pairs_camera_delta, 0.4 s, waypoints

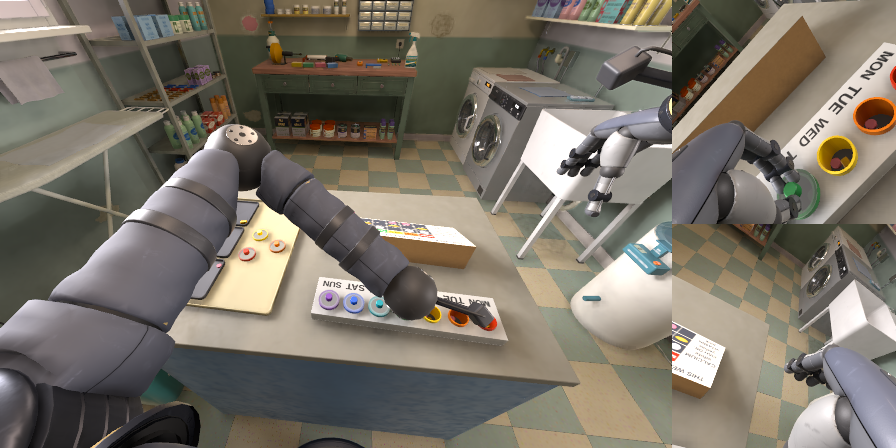R 385 -59 388, 0 74 67, 34 -63 70, 96, tips 15 -12 123, 21 106 124, 4 106 125, -13 107 122, -28 104 102. L 155 178 542, 0 74 67, -37 62 -69, 8, tips 15 -35 124, 24 -58 126, 6 -57 125, -10 -42 56, -22 -42 51. Base. Head 20 42. Camera 556, 0 -74 -67

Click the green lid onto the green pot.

R: position x=+0 y=+1 z=+0 | L: position x=+0 y=+6 z=+5 rotation rx=-0.1 ry=-0.2 rz=-0.4 grip=-8 thumb thumb_x=+3 thumb_y=-11 thumb_z=-3 index index_x=-1 index_y=+6 index_z=-2 middle middle_x=+0 middle_y=+5 middle_z=-2 ring ring_x=+0 ring_y=+0 ring_z=+0 little little_x=+0 little_y=+0 little_z=+0 | base forward=+0 left=+0 turn_left=+0.0
